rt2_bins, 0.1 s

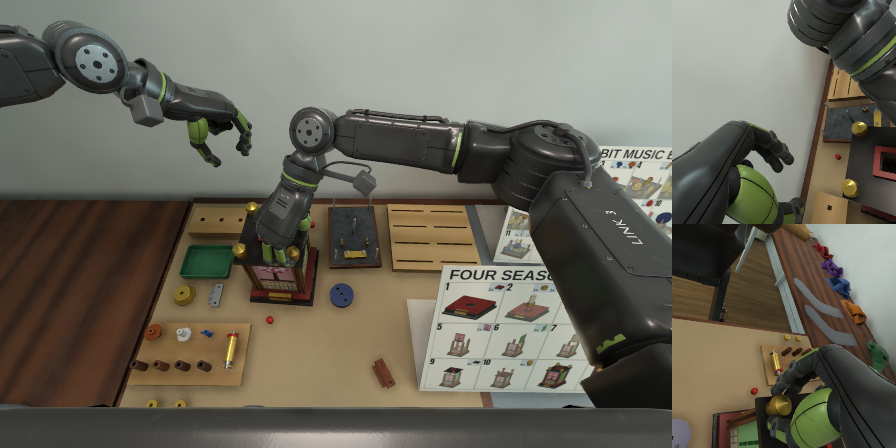R 356 81 215, 0 -1 -100, -79 61 -1, 18, tips 14 29 124, 24 61 126, 6 63 125, -10 40 62, -21 39 56. L 500 197 323, 1 -2 -100, -64 77 -2, 37, tips 15 -21 124, 24 -73 126, 6 -72 125, -10 -41 66, -21 -39 60. Base. Head 0 55. Camera 97 3 680, 57 0 -82, 0 -100 0

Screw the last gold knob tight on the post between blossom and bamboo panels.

0 128 128 128 129 128 93 247 128 128 128 128 128 128 128 128 128 128 128 127 128 128 128 128 128 128 128 128 128 158 128 128 128 128 128 128 128 128 128 128 128 128 128 128 128 128 128 128 128 128
